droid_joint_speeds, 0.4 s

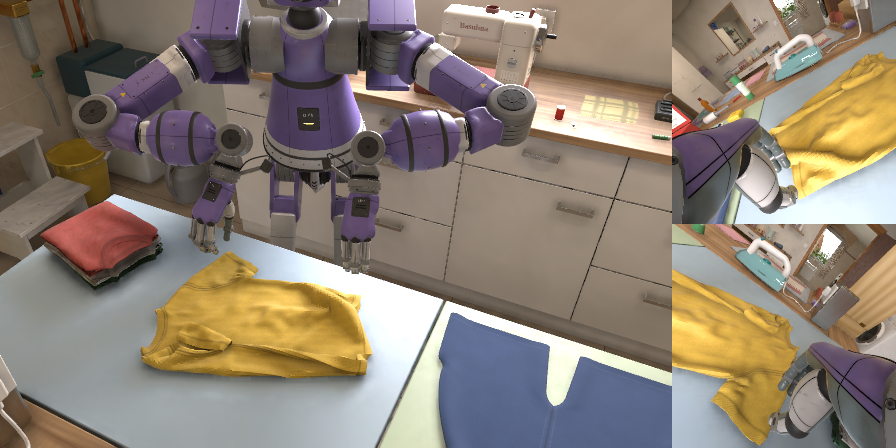R joints 80 52 -90 142 -154 105 -69, 356 -169 69, -2 -1 -100, 90 -44 -1, 31, tips 15 25 124, 21 70 125, 4 71 125, -13 71 122. L joints 95 52 -97 132 32 -76 85, 429 117 94, 3 -1 -100, -100 8 -3, 25, tips 15 -28 123, 21 -67 125, 4 -70 125, -13 -71 122. Torso joints 480. Base. Camera 1294 127 850, -79 -4 -61, -5 100 0

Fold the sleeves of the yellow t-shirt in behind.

[0.02, -0.26, -0.30, -0.04, -0.17, 0.29, 0.51, 0.67, 0.000, -0.025, 0.005, 0.000, 0.011, 0.004, 0.000, 0.003, 0.004, 0.000, 0.000, 0.000, -0.12, 0.04, -0.09, -0.16, -0.24, 0.32, -0.12, 0.68, 0.000, 0.000, 0.000, 0.000, 0.000, 0.000, 0.000, 0.000, 0.000, 0.000, 0.000, 0.000, -0.001, 0.000, 0.000, 0.000]
